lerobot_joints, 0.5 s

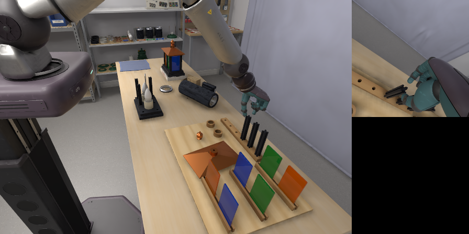R joints -7 67 4 73 -11 3 5, 711 127 165, 0 0 -100, 98 22 0, 14, tips 15 26 124, 15 67 126, 7 43 74, -10 40 66, -21 39 60. Torso joints 841. Base. Camera 367 -487 578, 7 82 -56, 100 -8 1
{"j1.pos": -6.6, "j2.pos": 67.4, "j3.pos": 4.2, "j4.pos": 72.8, "j5.pos": -10.8, "j6.pos": 2.9, "j7.pos": 4.8, "grip.pos": 15, "thumb_x.pos": 14.9, "thumb_y.pos": 25.9, "thumb_z.pos": 124.1, "index_x.pos": 15.2, "index_y.pos": 66.9, "index_z.pos": 125.7, "middle_x.pos": 6.7, "middle_y.pos": 43.3, "middle_z.pos": 74.2, "ring_x.pos": -9.9, "ring_y.pos": 40.2, "ring_z.pos": 65.9, "little_x.pos": -21.5, "little_y.pos": 38.8, "little_z.pos": 59.8, "t1.pos": 841.3, "forward.pos": 0.0, "left.pos": 0.0, "turn_left.pos": 0.0}

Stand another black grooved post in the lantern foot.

{"j1.pos": -6.4, "j2.pos": 71.8, "j3.pos": 4.6, "j4.pos": 70.6, "j5.pos": -11.1, "j6.pos": 0.5, "j7.pos": 4.3, "grip.pos": 15, "thumb_x.pos": 14.8, "thumb_y.pos": 25.9, "thumb_z.pos": 124.1, "index_x.pos": 14.5, "index_y.pos": 66.3, "index_z.pos": 124.9, "middle_x.pos": 6.7, "middle_y.pos": 43.3, "middle_z.pos": 74.2, "ring_x.pos": -9.9, "ring_y.pos": 40.3, "ring_z.pos": 65.9, "little_x.pos": -21.3, "little_y.pos": 38.7, "little_z.pos": 59.9, "t1.pos": 841.3, "forward.pos": -0.1, "left.pos": 0.0, "turn_left.pos": 0.0}
